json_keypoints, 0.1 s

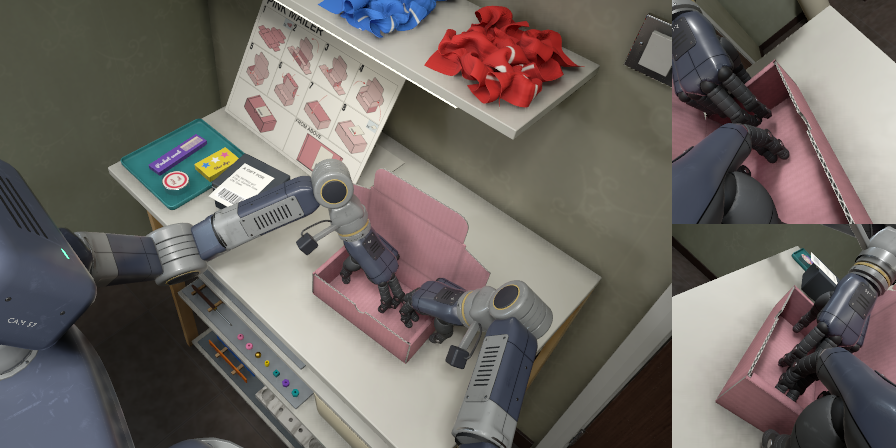R 558 -138 33, 6 9 -99, -6 99 9, 33, tips 15 22 124, 24 71 125, 6 70 125, -10 40 62, -21 39 57. L 547 -10 21, 0 9 -100, -17 98 9, 74, tips 15 -4 125, 24 -90 126, 6 -96 125, -10 -40 66, -21 -39 59. Base. Camera 47 -382 925, 48 44 -76, 71 -70 4
{"right": {"points": [551.0, -148.9, 151.8, 559.9, -163.8, 30.2, 556.6, -111.3, 35.0], "thumb": [15.4, 22.4, 124.3], "index": [23.7, 70.7, 125.3], "middle": [6.3, 69.9, 125.0], "ring": [-9.6, 40.2, 61.9], "little": [-21.5, 39.4, 57.3]}, "left": {"points": [546.2, -21.4, 140.9, 538.7, 35.5, 25.6, 554.4, -56.4, 17.2], "thumb": [14.8, -4.5, 124.7], "index": [23.6, -90.2, 125.5], "middle": [6.2, -95.9, 124.9], "ring": [-10.0, -40.0, 65.9], "little": [-21.2, -38.8, 59.4]}, "base": [0.0, 0.0, 0.000]}

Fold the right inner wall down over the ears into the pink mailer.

{"right": {"points": [554.1, -147.5, 154.0, 560.6, -161.9, 32.3, 557.4, -110.5, 37.0], "thumb": [15.3, 23.4, 124.3], "index": [23.6, 70.1, 125.5], "middle": [6.9, 69.4, 125.1], "ring": [-10.6, 40.2, 71.9], "little": [-21.5, 39.4, 59.3]}, "left": {"points": [547.9, -21.7, 154.0, 540.1, 34.2, 38.9, 555.0, -54.1, 30.2], "thumb": [14.8, -4.7, 124.8], "index": [23.6, -85.2, 125.5], "middle": [6.2, -92.9, 125.9], "ring": [-10.1, -40.0, 66.1], "little": [-20.8, -38.8, 59.3]}, "base": [0.0, 0.0, 0.001]}
